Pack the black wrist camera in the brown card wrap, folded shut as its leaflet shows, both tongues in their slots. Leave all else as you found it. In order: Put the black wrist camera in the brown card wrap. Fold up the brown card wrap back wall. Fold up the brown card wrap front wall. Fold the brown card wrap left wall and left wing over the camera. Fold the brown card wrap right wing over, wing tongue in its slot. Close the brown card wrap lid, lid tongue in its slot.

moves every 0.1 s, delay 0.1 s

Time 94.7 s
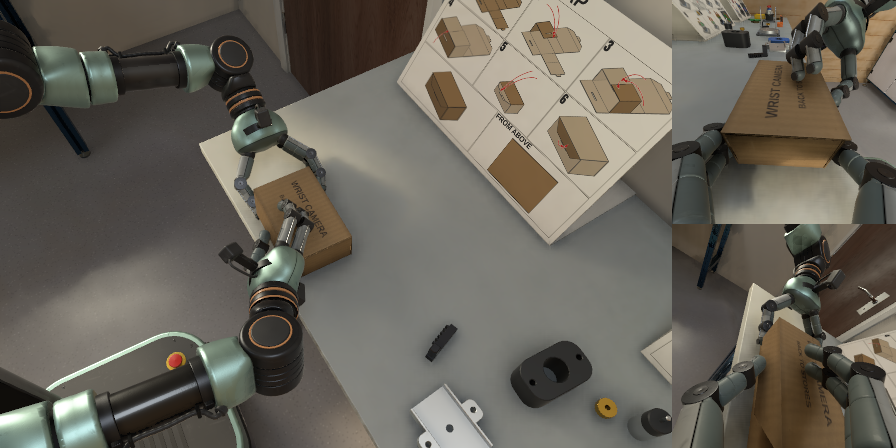C559 R474659348493536593564430532041t500473645i512530647m488531647e411614258 L477667367541547422412500453089t500552645i512447646m488447647e388609376

R499502499504500492500
R500500499t500497501
R501496500500500501500
R502494500498500504500t500497501
R502492501497500506500
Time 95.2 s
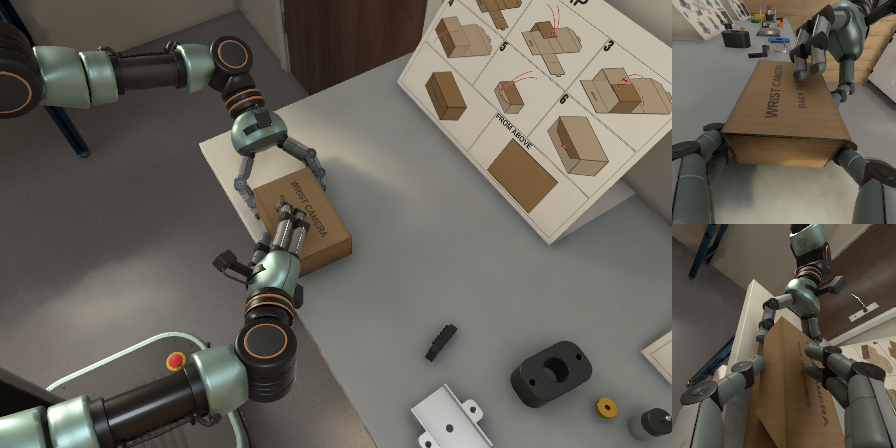C559 R474659347494534594561427530045t500469646i512530647m488531647e410614257 L477667367541547422412500453089t500552645i512447646m488447647e388609376

R502493501497501506500
R501495501
R501496501499500501500
hold
Rt500503499
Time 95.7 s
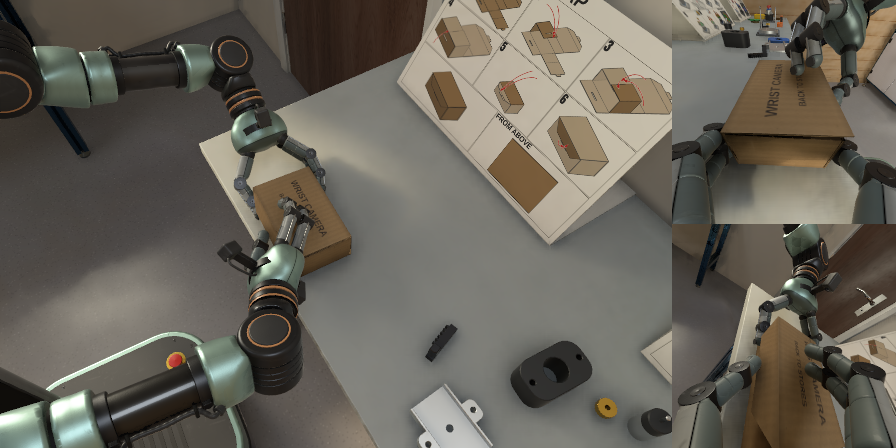C559 R474657348493537593565432533047t500466646i512530647m488531647e411614258 L477667367541547422412500453089t500552645i512447646m488447647e388609376

hold
R501497501500500502500t500504499
R502496501499500504500
R502496501498500505500t500504500
R502496501497500505500
